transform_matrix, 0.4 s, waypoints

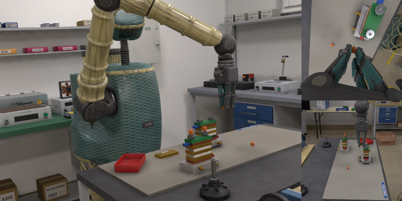R 585 110 173, 0 1 -100, -100 8 0, 13. Camera 1482 -972 410, -78 61 -15, 62 78 -6
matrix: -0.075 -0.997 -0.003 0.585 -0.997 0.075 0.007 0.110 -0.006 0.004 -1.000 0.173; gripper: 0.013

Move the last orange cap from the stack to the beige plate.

matrix: -0.075 -0.997 0.003 0.672 -0.997 0.075 0.010 0.202 -0.010 -0.002 -1.000 0.080; gripper: 0.000
